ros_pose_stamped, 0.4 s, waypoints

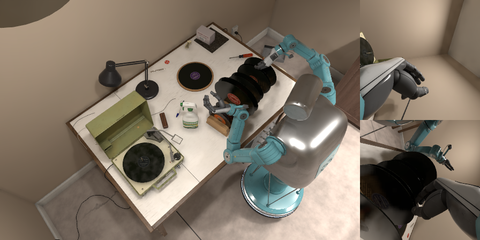R 520 -192 286, 59 20 -78, -23 97 7, 15, tips 15 31 124, 20 58 124, 6 63 125. L 496 264 444, 76 2 65, -4 -100 8, 18, tips 15 -31 124, 21 -63 125, 4 -63 125. Base. Camera -33 871 1609, 39 -30 -87, -67 -74 -5
right_pose: {position: {x: 0.5200, y: -0.1921, z: 0.2858}, orientation: {x: -0.100, y: 0.939, z: 0.070, w: 0.321}}
right_gripper: {position: 0.0146}
right_thumb: {thumb_x: 0.0152, thumb_y: 0.0309, thumb_z: 0.1242}
right_index: {index_x: 0.0203, index_y: 0.0584, index_z: 0.1239}
right_middle: {middle_x: 0.0061, middle_y: 0.0626, middle_z: 0.1253}
left_pose: {position: {x: 0.4957, y: 0.2643, z: 0.4436}, orientation: {x: 0.418, y: 0.027, z: 0.907, w: 0.033}}
left_gripper: {position: 0.0177}
left_thumb: {thumb_x: 0.0151, thumb_y: -0.0307, thumb_z: 0.1244}
left_index: {index_x: 0.0210, index_y: -0.0634, index_z: 0.1250}
left_middle: {middle_x: 0.0043, middle_y: -0.0635, middle_z: 0.1253}
base: {forward: 0.0000, left: 0.0000, turn_left: 0.000}

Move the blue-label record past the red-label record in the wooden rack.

right_pose: {position: {x: 0.5199, y: -0.1911, z: 0.2849}, orientation: {x: -0.100, y: 0.939, z: 0.070, w: 0.320}}
right_gripper: {position: 0.0228}
right_thumb: {thumb_x: 0.0152, thumb_y: 0.0292, thumb_z: 0.1242}
right_index: {index_x: 0.0210, index_y: 0.0669, index_z: 0.1252}
right_middle: {middle_x: 0.0045, middle_y: 0.0646, middle_z: 0.1253}
left_pose: {position: {x: 0.4957, y: 0.2650, z: 0.4433}, orientation: {x: 0.419, y: 0.028, z: 0.907, w: 0.033}}
left_gripper: {position: 0.0178}
left_thumb: {thumb_x: 0.0151, thumb_y: -0.0305, thumb_z: 0.1244}
left_middle: {middle_x: 0.0046, middle_y: -0.0630, middle_z: 0.1253}
base: {forward: 0.0000, left: 0.0001, turn_left: 0.000}
